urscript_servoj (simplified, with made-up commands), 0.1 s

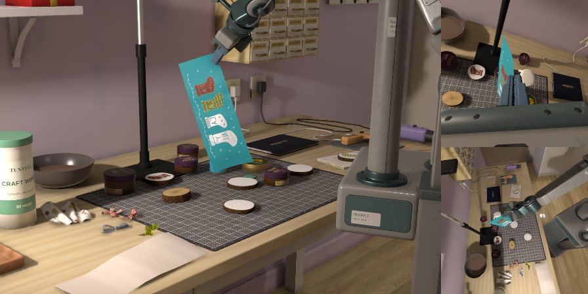R joints -59 27 16 100 112 -19 44, 322 611 336, 42 59 -69, 90 -22 37, 2. Torso joints 550. Camera -1199 56 516, 91 33 -25, 34 -94 1
servoj([-1.0224, 0.4727, 0.2757, 1.7405, 1.9487, -0.3371, 0.7711])
rq_move(251)
set_torso([0.550])

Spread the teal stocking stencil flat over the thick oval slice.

servoj([-1.0307, 0.4715, 0.2670, 1.7437, 1.9400, -0.3403, 0.7892])
rq_move(245)
